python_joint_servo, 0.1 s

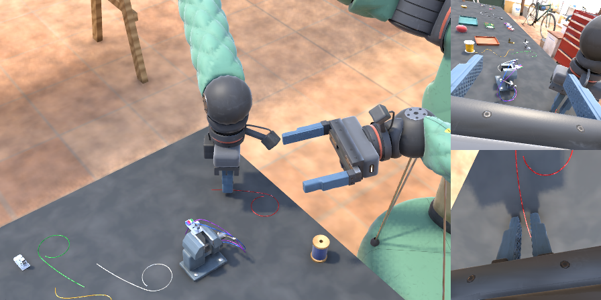R joints 117 56 -118 118 -80 77 105, 679 -281 822, 1 2 -100, 74 67 2, 14. L joints 101 31 -98 133 9 -67 -84, 671 -119 986, 83 -54 -11, -54 -84 0, 110. Torso joints 443. Camera 1305 327 1724, -52 -51 -68, -70 71 0
right.servo_j([2.041, 0.984, -2.057, 2.060, -1.394, 1.352, 1.837])
right.gripper.move(0.014)
left.servo_j([1.770, 0.538, -1.713, 2.317, 0.155, -1.174, -1.465])
left.gripper.move(0.110)
torso.move(0.443)

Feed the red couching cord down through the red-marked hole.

right.servo_j([2.029, 0.984, -2.060, 2.063, -1.407, 1.342, 1.843])
